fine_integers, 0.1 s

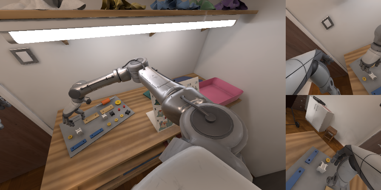R 668 -15 111, -1 -1 -100, 7 100 -1, 45, tips 14 21 134, 25 81 135, 6 81 136, -12 82 131. L 635 152 361, 0 0 -100, -100 0 0, 104, tips 9 10 133, 25 -112 135, 6 -113 135, -11 -113 131. Base. Head -44 41. Camera 117 -58 654, 54 -53 -66, -70 -72 0
66765,-1527,11141,-1113,-31331,88,4463,1365,2054,13395,2477,8135,13518,648,8139,13560,-1167,8183,13097,63453,15212,36101,22213,-22196,-38,10370,876,997,13307,2488,-11245,13485,649,-11259,13531,-1132,-11317,13131,0,0,0,-7699,7144

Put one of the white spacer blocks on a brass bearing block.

66813,1052,9123,-290,-31396,3,4470,1339,2090,13389,2479,8211,13520,650,8123,13555,-1154,8261,13181,63483,15277,36075,22207,-22188,-24,10370,876,997,13307,2488,-11245,13485,649,-11259,13531,-1132,-11317,13131,5,-1,4,-7697,7143
